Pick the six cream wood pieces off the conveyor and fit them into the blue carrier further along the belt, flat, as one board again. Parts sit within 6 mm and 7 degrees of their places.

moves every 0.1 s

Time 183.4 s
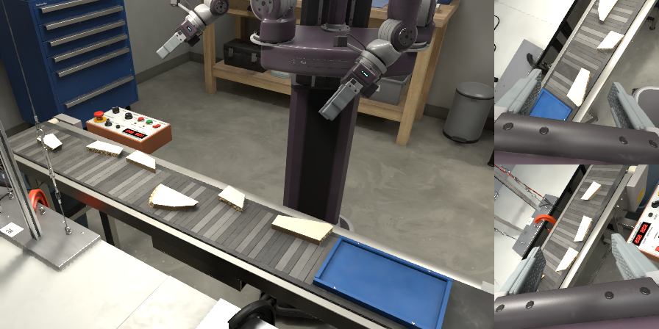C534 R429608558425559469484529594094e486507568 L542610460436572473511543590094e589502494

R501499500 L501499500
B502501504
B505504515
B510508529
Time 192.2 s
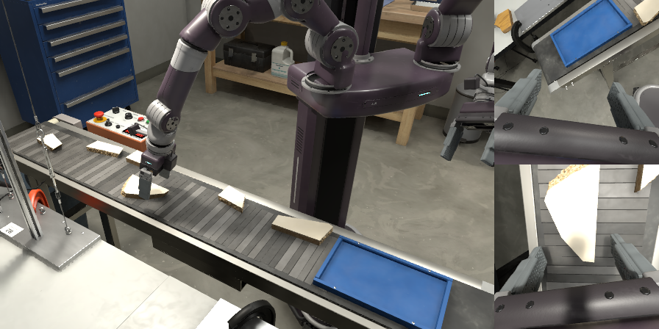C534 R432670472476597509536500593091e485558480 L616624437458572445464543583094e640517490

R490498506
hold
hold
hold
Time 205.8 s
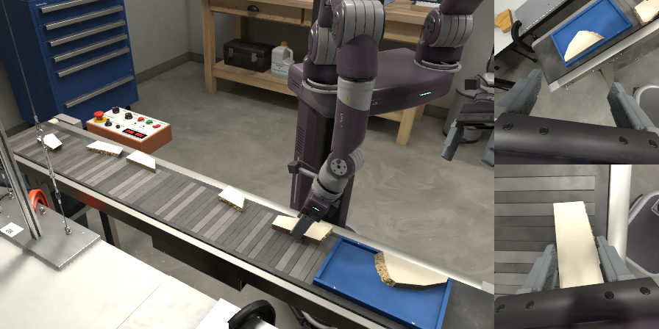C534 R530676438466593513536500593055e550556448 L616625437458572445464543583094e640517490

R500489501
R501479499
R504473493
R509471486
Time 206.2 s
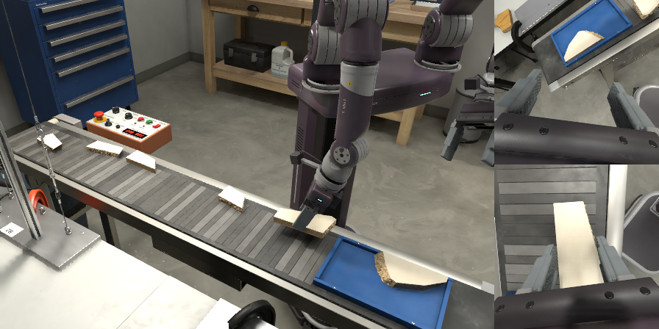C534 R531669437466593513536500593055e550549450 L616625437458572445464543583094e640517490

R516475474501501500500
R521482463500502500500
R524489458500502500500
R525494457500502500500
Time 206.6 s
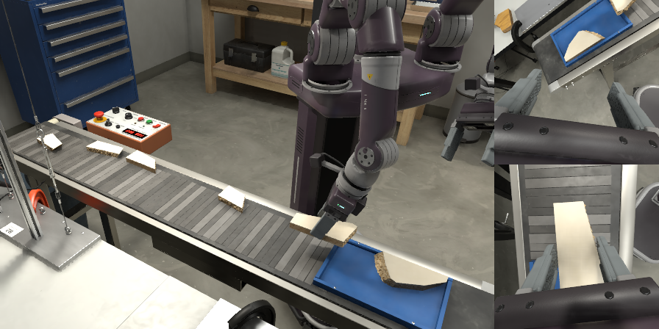C534 R540660420466593515538500592055e555545445 L616625437458572445464543583094e640517490

R525499457
R525502458499501499500
R523505461499502499500
R520507465
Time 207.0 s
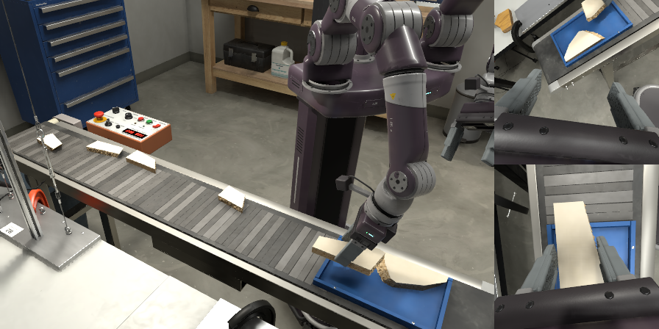C534 R550662402467593516541499591055e561553437 L616625437458572445464543583094e640517490

R515510474499501500500
R510511483
R505506492
hold
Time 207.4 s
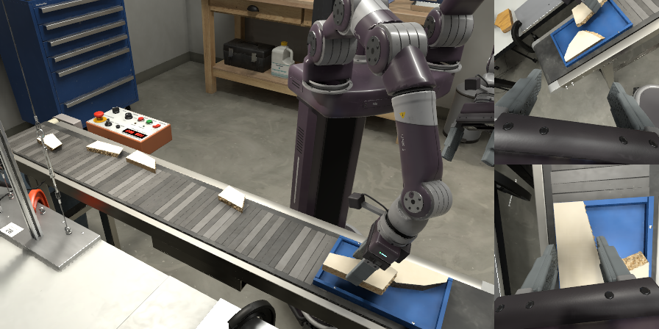C534 R554665395467593516541499591055e564561432 L616625437458572445464543583094e640517490

R500499501
hold
hold
R499501501
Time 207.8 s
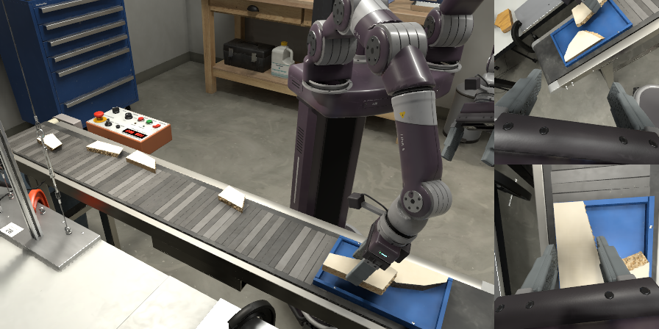C534 R554666395467593515541500591055e564562432 L616625437458572445464542583094e640517490

R499503501
R499505501
R500507500
R500509501
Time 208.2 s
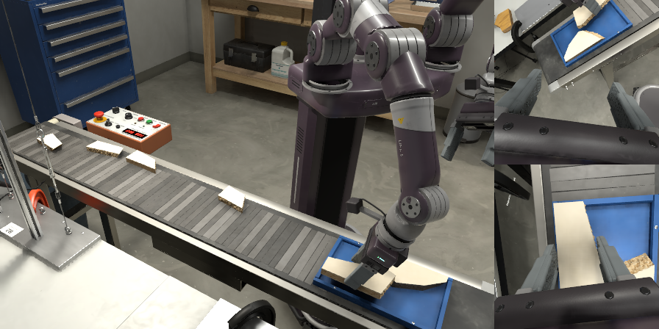C534 R554668395467593516542499591055e564564432 L616625437458572445464543583094e640517490

R500510501
R500509501
R500508501
R500506501
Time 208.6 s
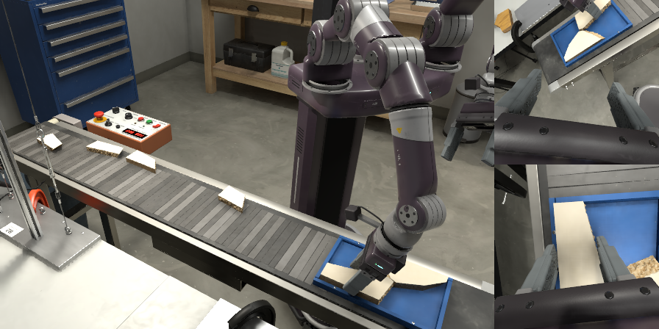C534 R554673395467593516542499591055e564568431 L616625437458572445464543583094e640517490

R500504502
R500501501499500500500
hold
hold
R500500501500500501510
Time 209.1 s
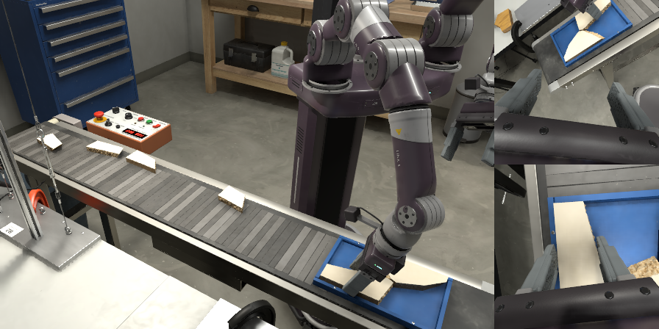C534 R554674395467593515542500591055e564568431 L616625437458572445464543583094e640517490

R500500501500500501509
R500500501500500500500
hold
R500495501
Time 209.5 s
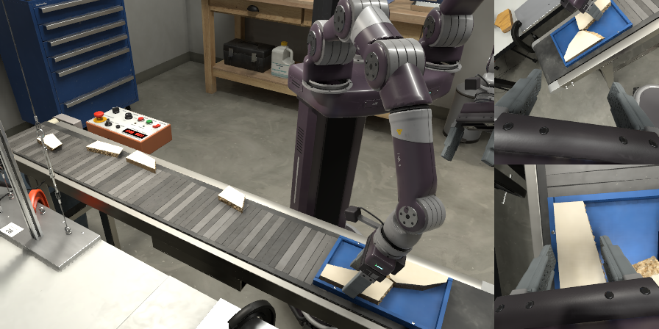C534 R554674395467593515542500591064e564568431 L616625437458572445464543583094e640517490

R499485502
R494476505500501500500
R486472511
R476473518500502500505
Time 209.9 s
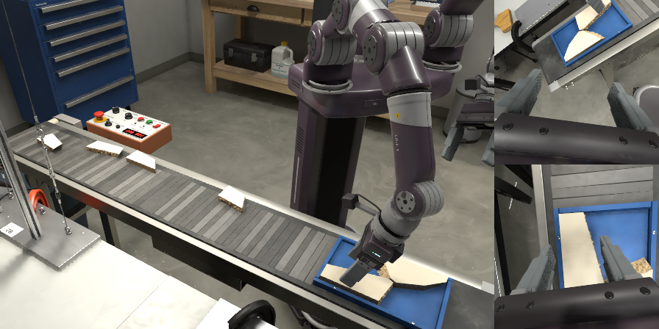C534 R551665397467593515542501591064e562560433 L616625437458572445464542583094e640517490

R466477524500502499500
R460483528500503499500
R458490530
R457495531501503500500
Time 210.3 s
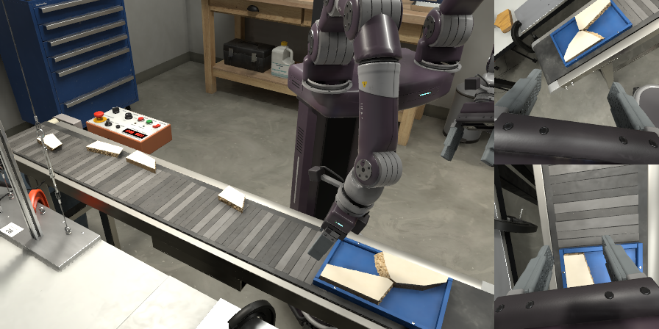C534 R537659406469594515545501589069e551548439 L616625437458572445464542583094e640517490

R456497531501503500500
R456498531500503500500
R457499531500503500500
R457499531500503500500
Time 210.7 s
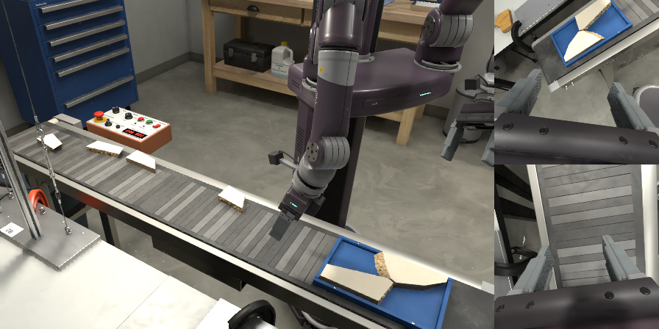C534 R515658421471594516549500587069e538543445 L616625437458572445464542583094e640517490

R457499531500503500500
R457499531500503500500
R456499530500503500500
R456498530499502500500
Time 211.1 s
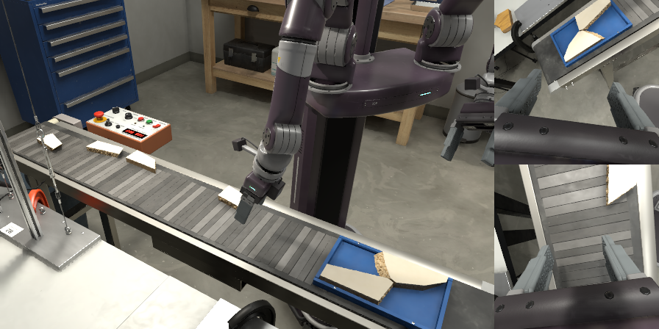C534 R496658434473595517553500585069e525542452 L616625437458572445464542583094e640517490

R457499531499502500500
R457499531500503500500
R456499530500503500500
R456499530500503500500
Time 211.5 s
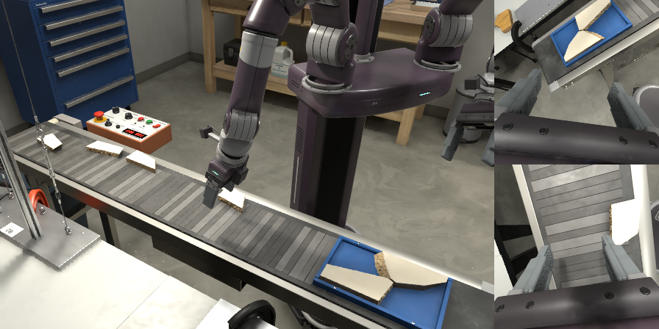C534 R479658446475595517556500583069e512541460 L616625437458572445464543583094e640517490

R456499530500503500500
R456499530500503500500
R456498530500503500500
R456498530500503501500
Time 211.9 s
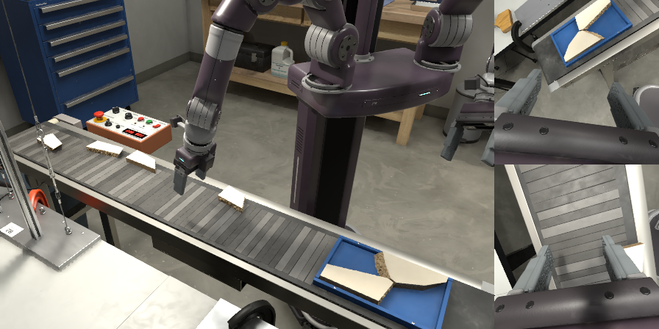C534 R457658461477596518560499580069e499543469 L616625437458572445464543583094e640517490

R456499530499502501500
R456499530499502500500
R455499530500503500500
R455499530500503500500
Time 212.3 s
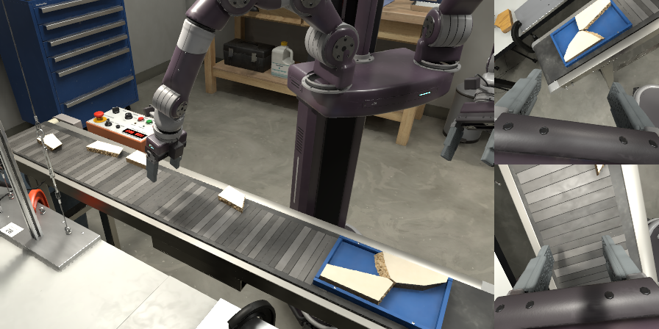C534 R441658472479596517563500578069e488546478 L616625437458572445464543583094e640517490

R456499530500503500500
R456500531500503501500
R456502530499503501500
R458504528499502500500
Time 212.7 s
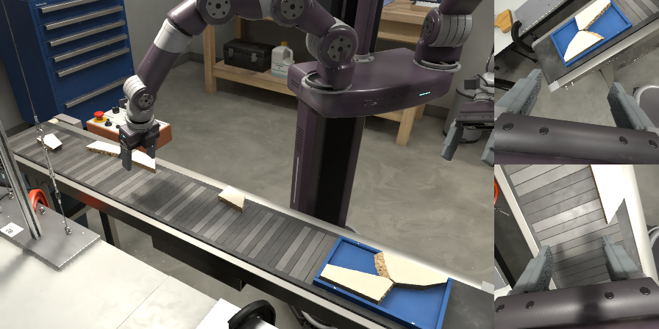C534 R419659487481596518567500574069e478554486 L616625437458572445464543583094e640517490

R462506526500502500500
R469508521500502501500
R478510515
R487509510500501501500
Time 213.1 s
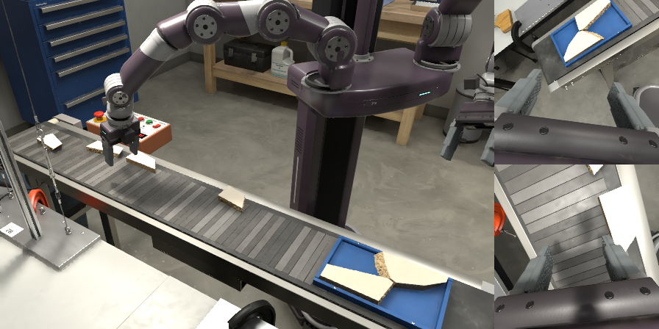C534 R406662496482597518568499573069e472567492 L616624437458572445464543583094e640517490

R495504504
R499500501
hold
hold
hold
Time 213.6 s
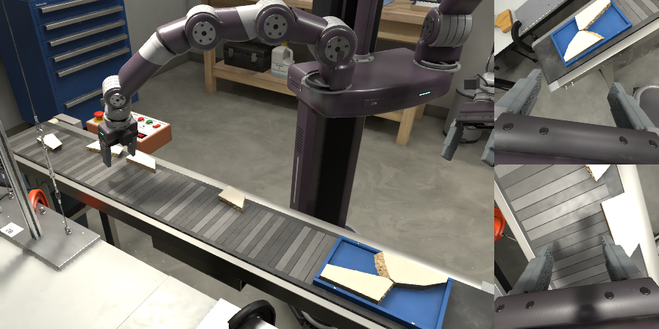C534 R404664497482597518569500572069e472569493 L616625437458572445464543583094e640517490

hold
hold
R501499499
hold
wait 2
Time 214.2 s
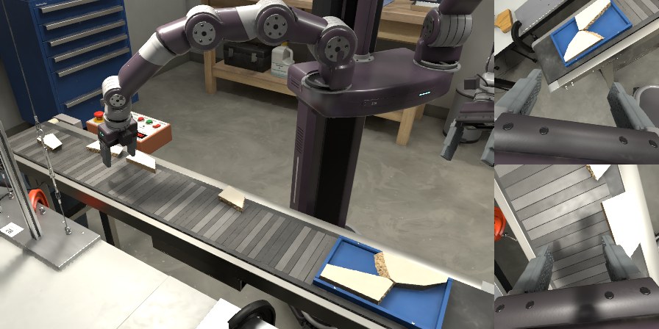C534 R404664497481597518569500572069e472569493 L616625437458572445464543583094e640517490

B498498500
B492494500
B482488500
B473481500
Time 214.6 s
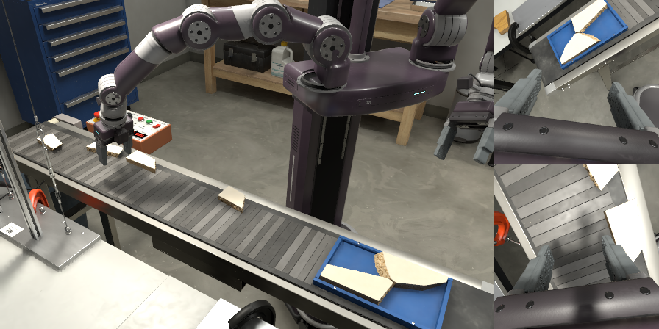C534 R399663500481596518569500572069e468569495 L611625440458572445464542583094e636517493

B465475500
B459471500
B454467500
B450464500
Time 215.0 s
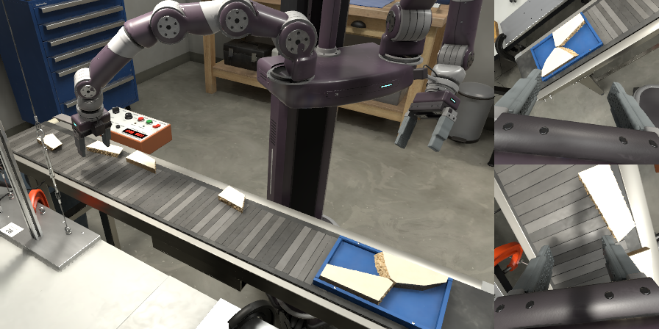C534 R379664512481597518569500572069e449570506 L591625452458572445464542583094e617517504

B447463500
B447463500
B448463500
R501498501 B451465500
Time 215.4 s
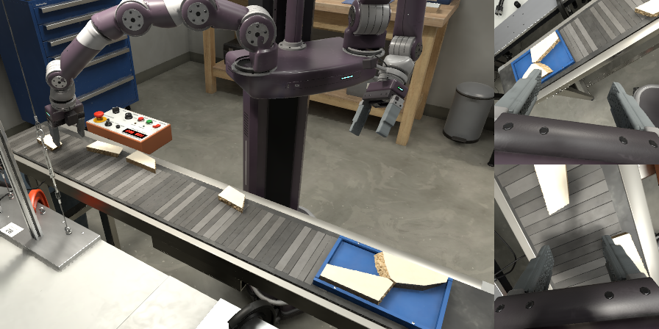C534 R357664525482597518569500572069e425569521 L569624466458572445464543583094e593517518

B456469500
B462473500
B469478500
B478484500
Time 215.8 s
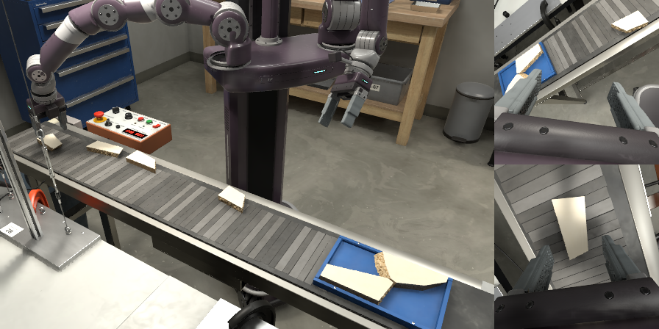C534 R338664537482597518569500572069e407569532 L550624478458572445464543583094e576517529

B487491500
hold
hold
hold
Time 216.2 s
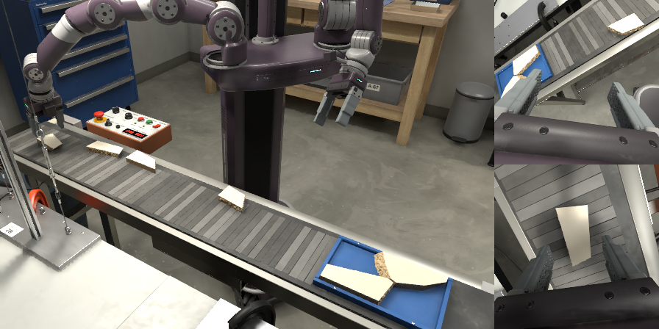C534 R336663538481597518569500572069e404569534 L549625478458572445464543583094e572517531

hold
hold
R499506502
R499512503
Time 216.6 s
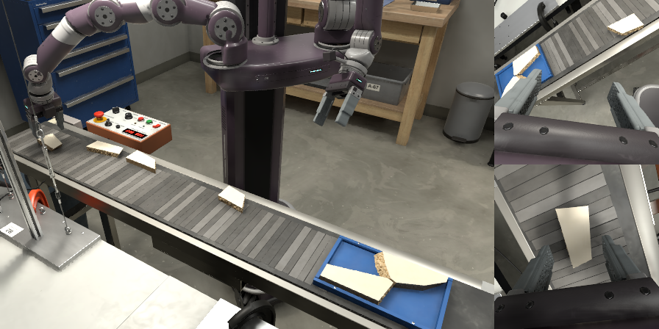C534 R336666539482597518569500572069e404570534 L548624478458572445464543583094e572517531

R499516503
R498518502
R499518502
R500516501
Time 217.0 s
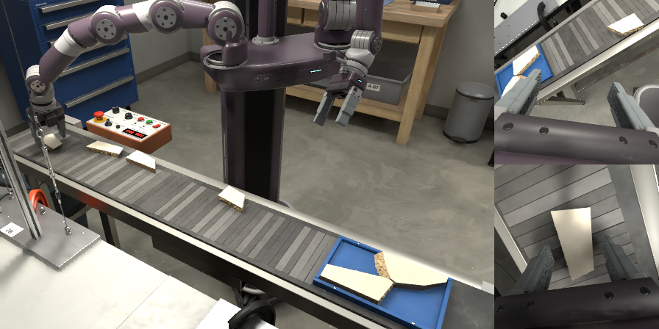C534 R335674540482597518569500572069e403579535 L548624478458572445464543583094e572517531

R501512500
R501507500
R501502500
hold
hold
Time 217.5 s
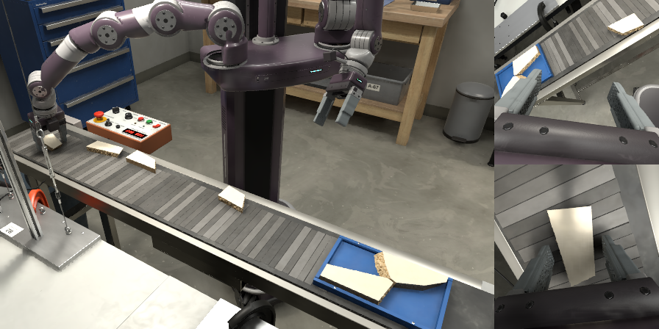C534 R335677539481597518569500572069e403583535 L548624478458572445464543583094e572517531

R501499500500500500460
R501499500500500500460
R501499500500500500460
R501499501500500500490
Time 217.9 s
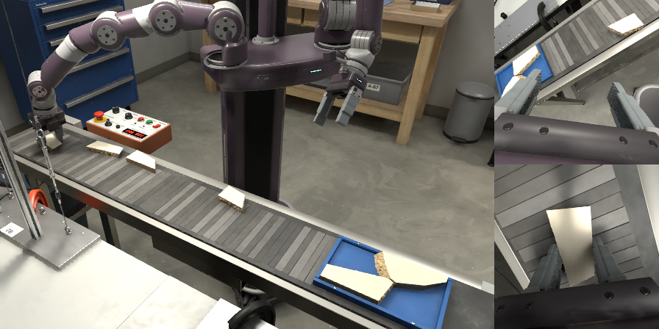C534 R335677539482597518569500572044e403583535 L548624478458572445464543583094e572517531

R501499501500500500490
R501499500500500500490
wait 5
R501488500
R502477500
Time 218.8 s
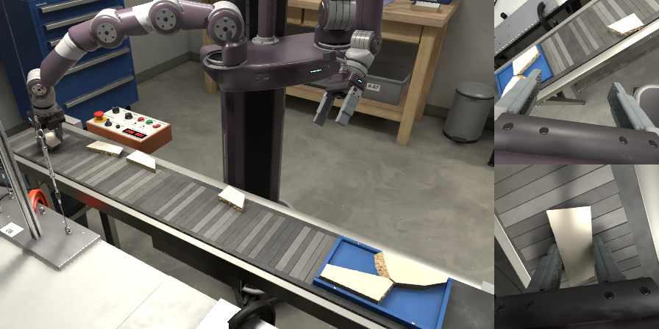C534 R335674539481597518569500573044e403581534 L548624478458572445464543583094e572517531

R509469497
R518467492500499500500
R531469485
R543476480500498499500
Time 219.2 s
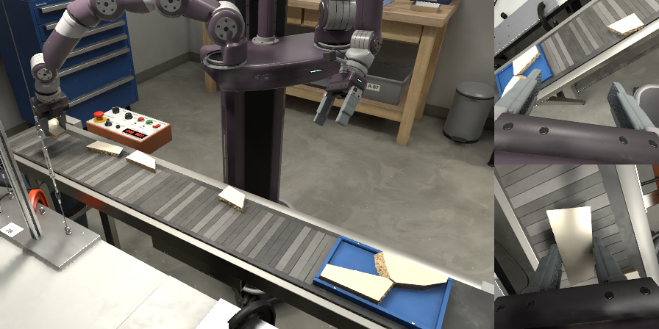C534 R344661534480596518568501574044e406562532 L548624478458572445464543583094e572517531

R549484476500498499500
R550491476500498499500
R550496476500498499500
R551498476500498499500
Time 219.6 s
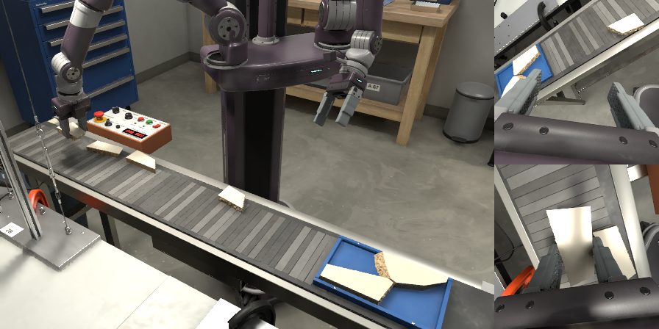C534 R363658525479596517565501576044e416548525 L548625478458572445464543583094e572517531

R551499475500498499500
R551500475500497499500
R552500476
R552499476500498499500
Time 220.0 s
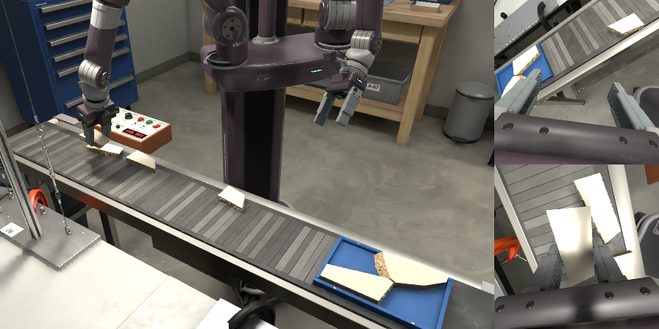C534 R388658512479596517563500578044e427542517 L548625478458572445464543583094e572517531

R551499476500497499500
R551500476
R551500476499498499500
R551500476499497499500
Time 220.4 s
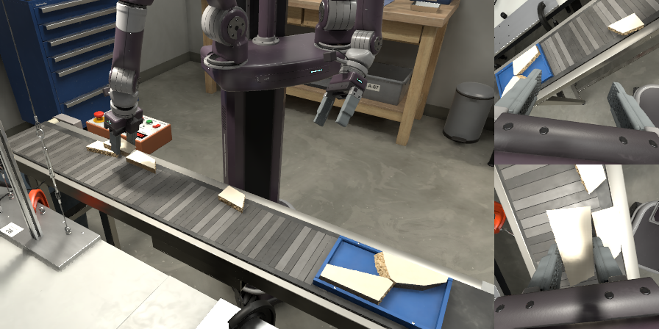C534 R409658501478596516559500580044e441539510 L548625478458572445464543583094e572517531

R550500476500497499500
R550500477500498499500
R550500476499498499500
R550500476499498498500
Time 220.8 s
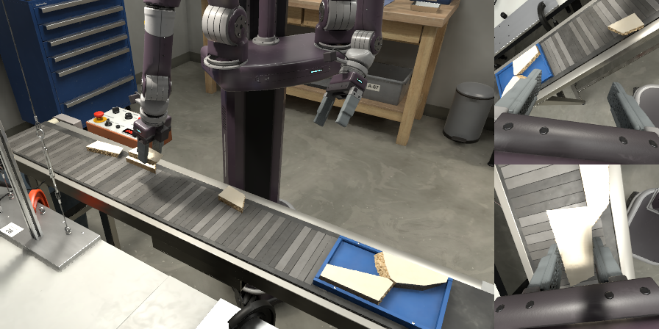C534 R428658491477596515557500582044e455538503 L548625478458572445464543583094e572517531

R551500476500498498500
R550500476500497499500
R550500476
R550500476499498499500
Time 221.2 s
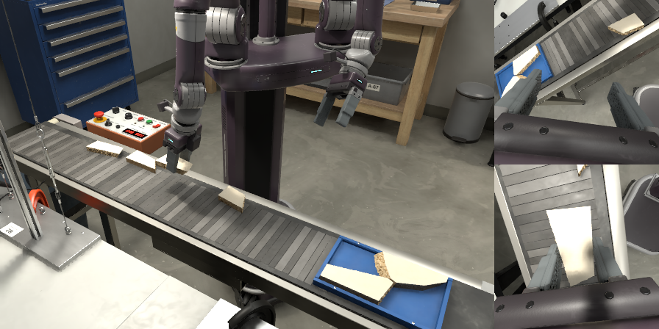C534 R450658480477596515554500584044e469538495 L548625478458572445464543583094e572517531

R550500476499497499500
R550500476
R550500475500498498500
R550500475500497498500
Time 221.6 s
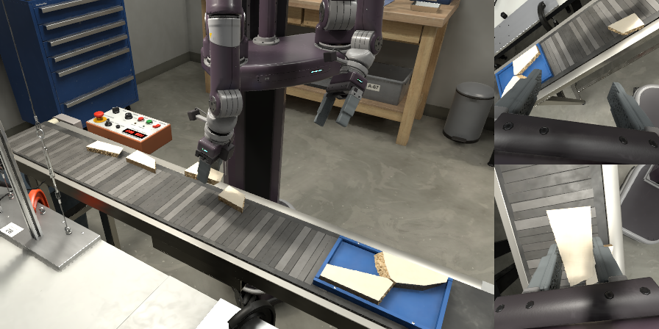C534 R474658467477596513550500586044e484540489 L549625478458572445464543583094e572517531

R550500475500497499500
R551500476
R551501476499498499500
R550502475499497499500
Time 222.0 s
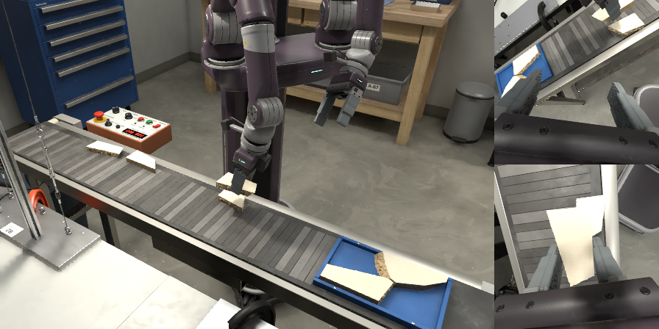C534 R496659456477596512547500588044e497544485 L549625478458572445464543583094e572517531

R546505477
R540508480500498499500
R531510485
R521511491499499499500
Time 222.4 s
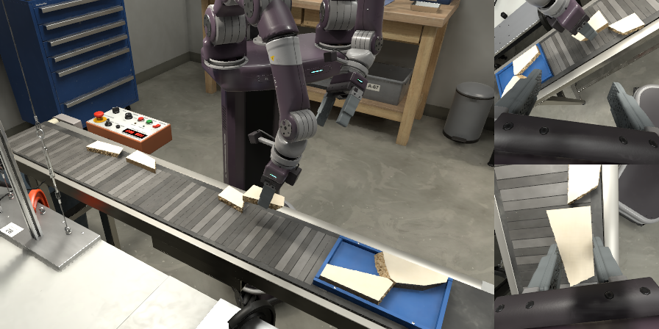C534 R512663448477596513545499589044e507553481 L549625478458572445464543583094e572517531

R511507496
hold
hold
hold
hold
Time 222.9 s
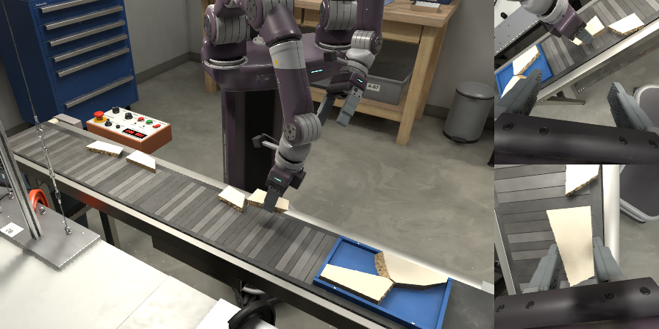C534 R513664447477597512545500590044e509555480 L549625478458572445464543583094e572517531

hold
hold
R499499501
hold
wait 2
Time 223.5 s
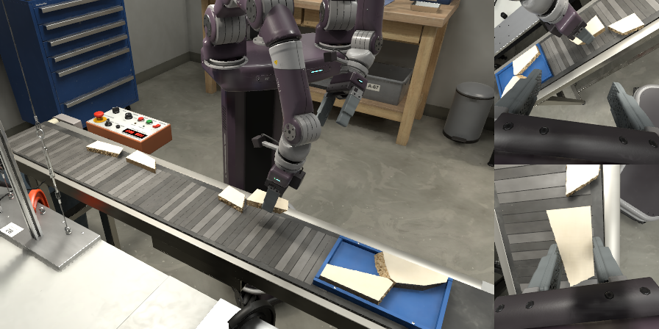C534 R513664447477597512545500590044e509555480 L549625478458572445464543583094e572517531

B502502500
B510507500
B521514500
B531521500
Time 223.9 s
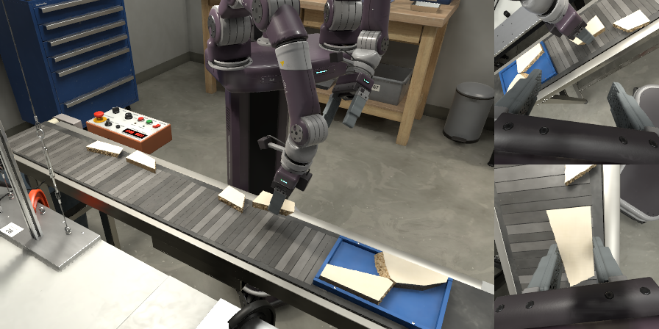C534 R517664445478597511545500589044e513555477 L552624476458572445465543583094e576517528

B539528500
B545532500
B549534500
B551535500
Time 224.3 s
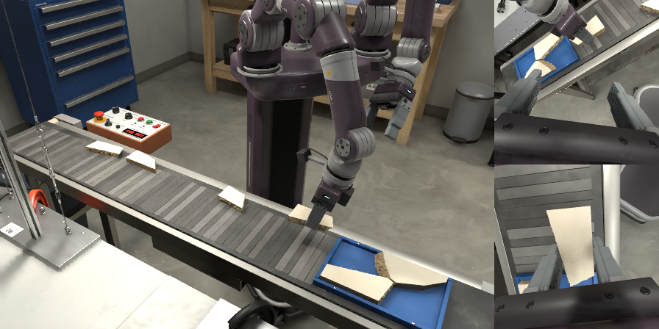C534 R538664432477597512545500590044e533555465 L573625463458572445464542583094e596517516

B549535500
B545532500
B539527500
B531521500
